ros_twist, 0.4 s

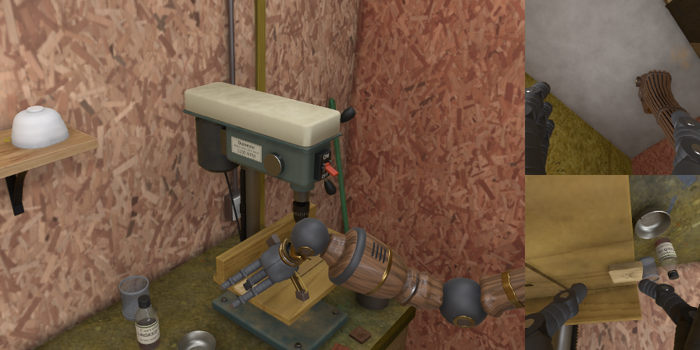R 703 -536 258, 39 -48 -79, 78 63 0, 56, tips 0 -37 145, 23 102 130, 0 37 147, -23 102 130. L 424 602 683, 0 0 -100, 0 -100 0, 126, tips 0 76 145, 23 -74 147, 0 -74 147, -23 -74 147. Camera 726 416 975, -2 -90 -43, -100 2 0

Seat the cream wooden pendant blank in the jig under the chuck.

right_twist: {linear: {x: 0.007, y: 0.006, z: -0.002}, angular: {x: 0.00, y: 0.00, z: 0.00}}
right_gripper: {position: 0.057}
right_thumb: {thumb_x: 0.000, thumb_y: 0.000, thumb_z: 0.000}
right_index: {index_x: 0.000, index_y: 0.000, index_z: 0.000}
right_middle: {middle_x: 0.000, middle_y: 0.000, middle_z: 0.000}
right_ring: {ring_x: 0.000, ring_y: 0.000, ring_z: 0.000}
left_twist: {linear: {x: -0.001, y: 0.002, z: 0.000}, angular: {x: 0.00, y: 0.00, z: 0.00}}
left_gripper: {position: 0.126}
left_thumb: {thumb_x: 0.000, thumb_y: 0.000, thumb_z: 0.000}
left_index: {index_x: 0.000, index_y: 0.000, index_z: 0.000}
left_middle: {middle_x: 0.000, middle_y: 0.000, middle_z: 0.000}
left_ring: {ring_x: 0.000, ring_y: 0.000, ring_z: 0.000}
